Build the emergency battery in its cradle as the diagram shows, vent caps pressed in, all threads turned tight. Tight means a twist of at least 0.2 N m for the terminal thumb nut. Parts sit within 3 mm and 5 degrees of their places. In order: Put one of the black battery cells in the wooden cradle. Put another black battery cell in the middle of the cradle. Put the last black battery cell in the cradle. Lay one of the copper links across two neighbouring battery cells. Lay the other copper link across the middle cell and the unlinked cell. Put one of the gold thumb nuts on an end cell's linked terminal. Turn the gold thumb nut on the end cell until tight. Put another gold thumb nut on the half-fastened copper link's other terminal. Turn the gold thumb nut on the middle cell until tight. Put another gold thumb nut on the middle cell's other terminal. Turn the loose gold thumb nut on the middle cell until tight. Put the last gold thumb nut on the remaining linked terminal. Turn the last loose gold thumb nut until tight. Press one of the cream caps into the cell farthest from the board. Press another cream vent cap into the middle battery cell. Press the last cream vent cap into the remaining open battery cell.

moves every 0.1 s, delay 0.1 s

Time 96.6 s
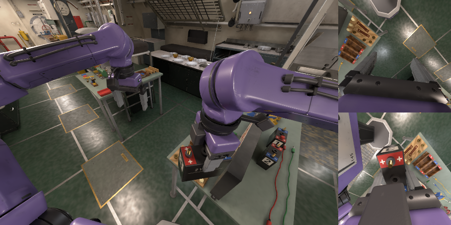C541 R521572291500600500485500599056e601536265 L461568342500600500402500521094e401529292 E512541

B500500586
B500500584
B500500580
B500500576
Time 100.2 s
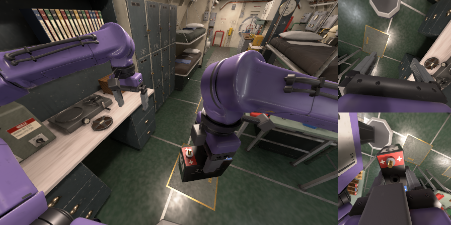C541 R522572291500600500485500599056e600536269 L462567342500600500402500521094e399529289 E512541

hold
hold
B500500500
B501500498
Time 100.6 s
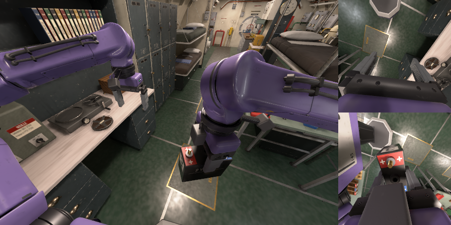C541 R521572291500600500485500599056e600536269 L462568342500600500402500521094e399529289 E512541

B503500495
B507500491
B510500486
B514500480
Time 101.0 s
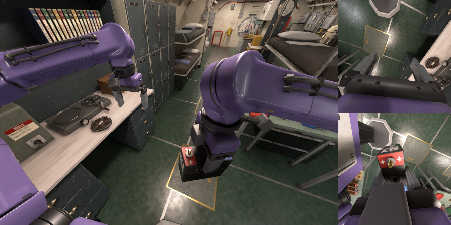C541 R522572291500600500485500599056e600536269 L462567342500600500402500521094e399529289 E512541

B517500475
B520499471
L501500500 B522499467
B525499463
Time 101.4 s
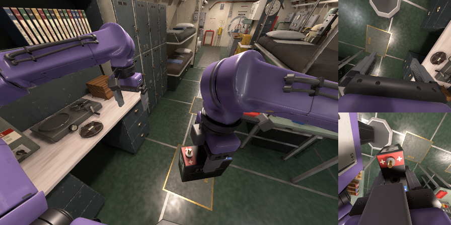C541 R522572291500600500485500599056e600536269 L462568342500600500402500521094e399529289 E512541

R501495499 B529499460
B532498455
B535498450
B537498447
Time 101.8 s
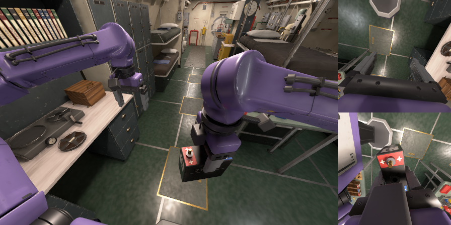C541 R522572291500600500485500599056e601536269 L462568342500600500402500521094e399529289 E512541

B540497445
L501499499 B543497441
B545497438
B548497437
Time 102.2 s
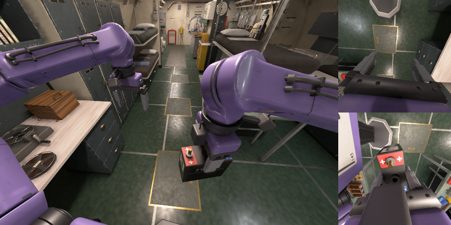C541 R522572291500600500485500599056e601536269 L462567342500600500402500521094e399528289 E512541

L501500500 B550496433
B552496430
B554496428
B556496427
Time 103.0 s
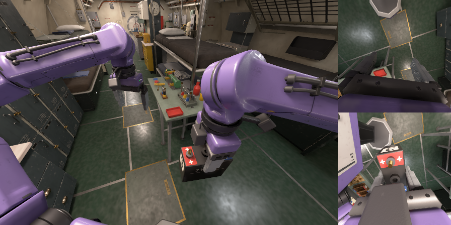C541 R522572291500600500485500599056e601536268 L462568343500600500402500521094e400528289 E512541

B564494415
L502499498 B565494413
B567494413
B568494412
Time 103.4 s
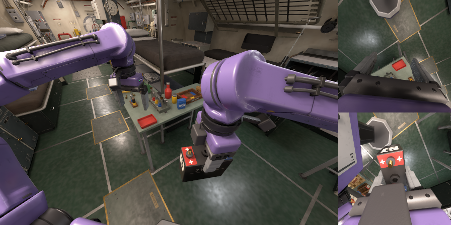C541 R522572291500600500485500599056e601536268 L462568342500600500402500521094e400528289 E512541

B568494411
B568493409
B569493409
R502495497 B570493409
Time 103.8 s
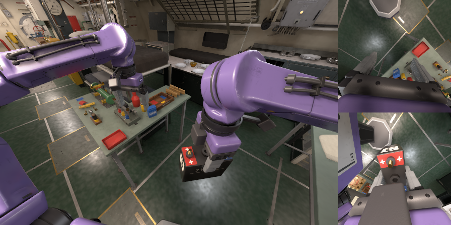C541 R522572291500600500485500599056e601536268 L463568342500600500402500521094e400528289 E512541

B570493410
B570493408
B569493409
B569493411
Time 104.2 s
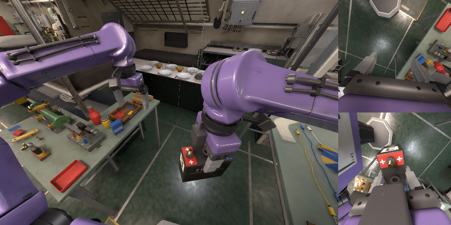C541 R522572291500600500485500599056e598536268 L462568342500600500402500521094e397528282 E512541

B569493411
B569493413
B567494414
B566494416
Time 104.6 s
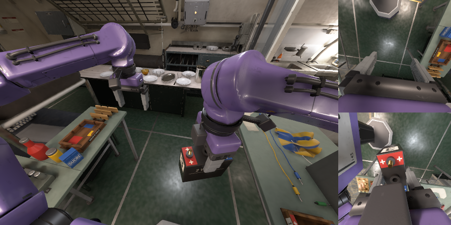C541 R522572291500600500485500599056e601536268 L462568342500600500402500521094e400528289 E512541

B566494417
B565495418
B563495421
B562495422
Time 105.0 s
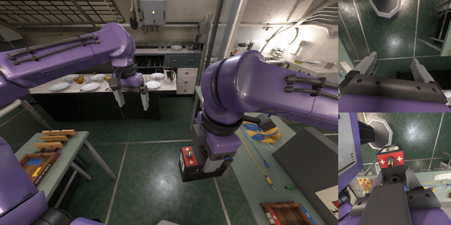C541 R522572291500600500485500599056e601536268 L462568342500600500402500521094e400528289 E512541

B561495424
B559496427
B557496429
B555496431
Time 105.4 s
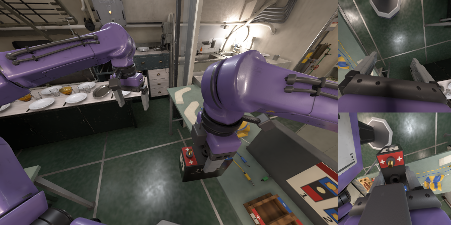C541 R522572291500600500485500599056e600536268 L462568342500600500402500521094e399528289 E512541

B553497433
B551497436
B549497439
B547498441
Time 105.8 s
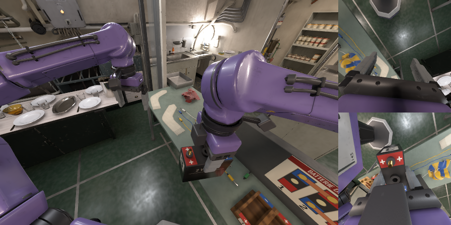C541 R522572291500600500485500599056e601536268 L462568342500600500402500521094e399528289 E512541

B544498445
L499499497 B542498447
B539498449
B537499455
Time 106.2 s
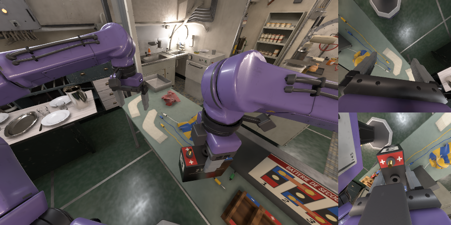C541 R522572291500600500485500599056e600536268 L462568342500600500402500521094e399528289 E512541

B534499458
R499495498 L499499498 B531499461
B528499463
B526499468
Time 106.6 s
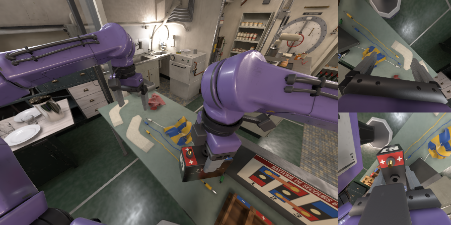C541 R522572291500600500485500599056e600536268 L462568342500600500402500521094e399528289 E512541

B523500472
R499495498 L499499498 B519500476
B516500479
B513500481
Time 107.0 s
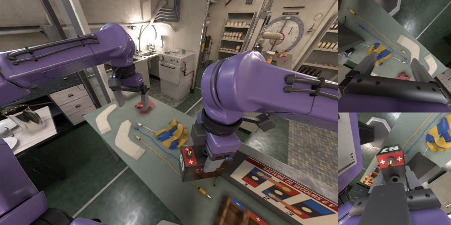C541 R522572291500600500485500599056e600535268 L462568342500600500402500521094e399528289 E512541

L498499497 B510500486
B507500490
B504500493
B501500494
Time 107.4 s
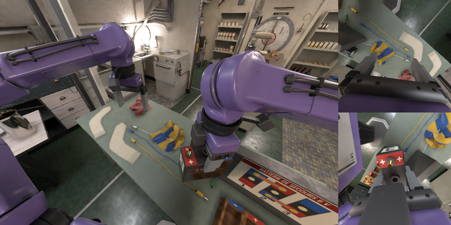C541 R522572291500600500485500599056e600536268 L462568342500600500402500521094e399528289 E512541

B500500489
B500500479
L501499498 B500500467
L503499499 B500500458
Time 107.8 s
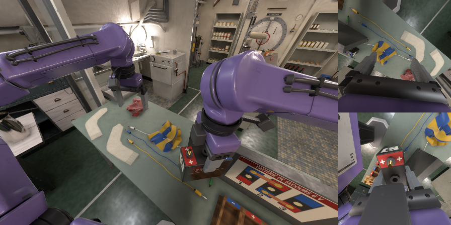C541 R522572291500600500485500599056e600536270 L462568342500600500402500521094e399529288 E512541

B500500448
L502499499 B500500440
B499500433
B499500427
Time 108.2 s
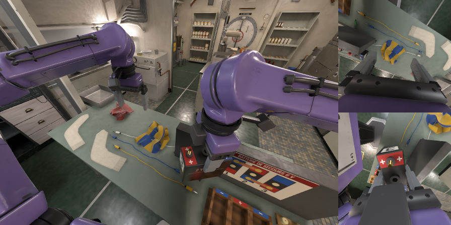C541 R522572291500600500485500599056e599536271 L462568342500600500402500521094e397528287 E512541

B500500422
R501495498 L501499498 B500500417
B500500415
B499500414
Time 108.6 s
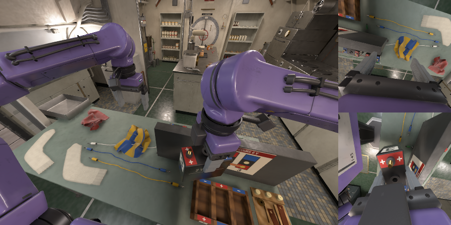C541 R522572291500600500485500599056e600536268 L462568342500600500402500521094e399528289 E512541

B500500414
B500500416
L499499498 B500500419
B499500424
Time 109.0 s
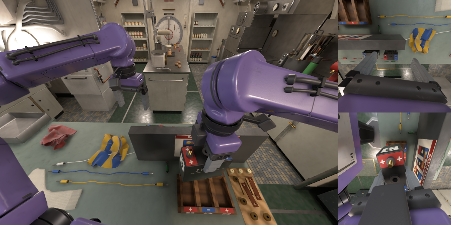C541 R522572291500600500485500599056e600536268 L462568342500600500402500521094e399528289 E512541

B499500429
B500500436
B500500444
B500500454
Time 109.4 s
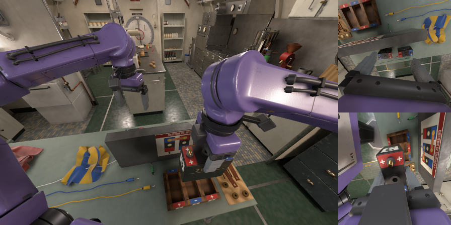C541 R522572291500600500485500599056e600536268 L462568342500600500402500521094e399528289 E512541

L498500499 B499500464
R498495499 B500500474
L497499498 B500500485
R497495499 L497499498
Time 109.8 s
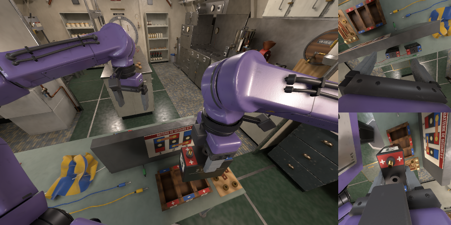C541 R522572291500600500485500599056e600536268 L462568342500600500402500521094e399528289 E512541

hold
hold
hold
hold
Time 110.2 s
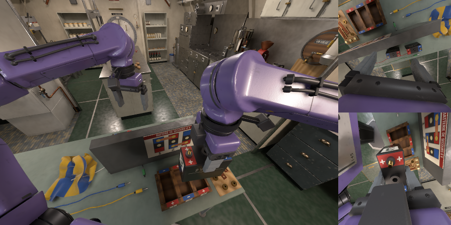C541 R521572291500600500485500599056e600535268 L462568342500600500402500521094e399528289 E512541

hold
R505507506500489500500
R509520514500478500500
R515535523500466500500e512546520
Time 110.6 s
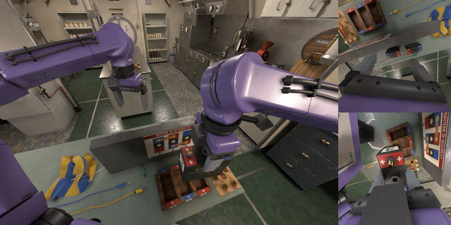C541 R523575293500600500474500597056e601539271 L462567342500600500402500521094e399528289 E512541

R518542527500460500500e513556521
R519547527500456500500e512562518
R517550524500454500500e510563513
R515552521500454500500e506561508
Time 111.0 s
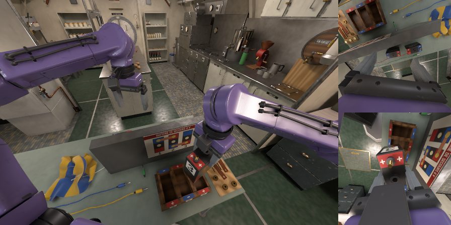C541 R529592302499600500430499572056e605561277 L462568342500600500402500521094e398528289 E512541

R512553518500454499500e504565504 Le500500500
R511554516500454499500e500566500
R509555514500454499500e499563495
R507556511500454500500e498557490
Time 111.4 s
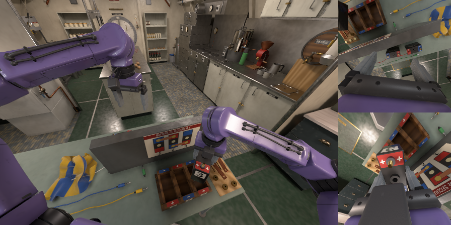C541 R533613309500600500403500524056e606585277 L462568342500600500402500521094e399528289 E512541

R505555507500456500500e499550486
R503548502499462500500e498539487
R501539500500471499500e497531488
R499524499500483499500e498520492
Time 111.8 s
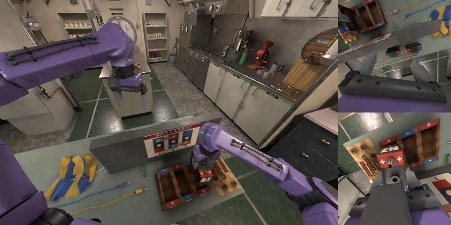C541 R535632312500600500403500477056e605601272 L462568342500600500402500521094e399528289 E512541

R499513499e498511496
Re500503499
R499498499e501499500
Re501497501
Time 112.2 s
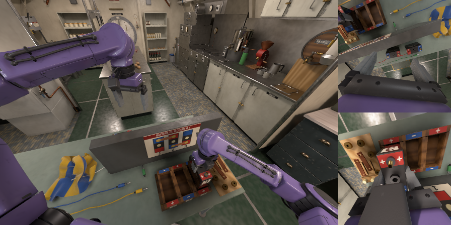C541 R535637312501600500404501471056e604605271 L462568342500600500402500521094e399528289 E512541

hold
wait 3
R499497497500500501500
R499500496
R499503496501499501500
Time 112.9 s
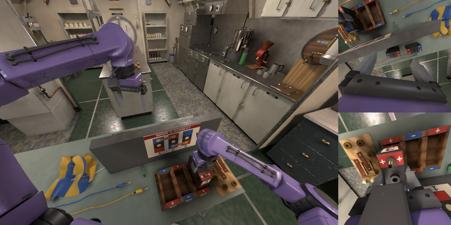C541 R535638311500600500404500471056e604606270 L462568342500600500402500521094e399528289 E512541

R499505498
R499505499
R499505499
R500505499
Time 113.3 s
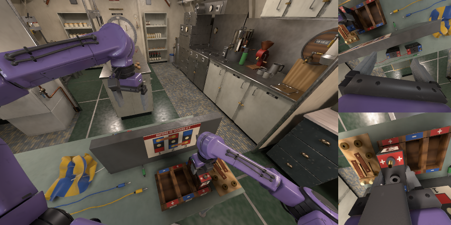C541 R534641311499600501405500470056e604608269 L462568342500600500402500521094e399528289 E512541

R499505499
R499502499
R499499498
hold
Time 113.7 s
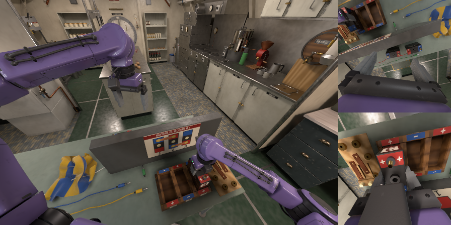C541 R534644311500600501405500470056e604610268 L462568342500600500402500521094e399528289 E512541

hold
hold
R500500499
R500505499
R500507499
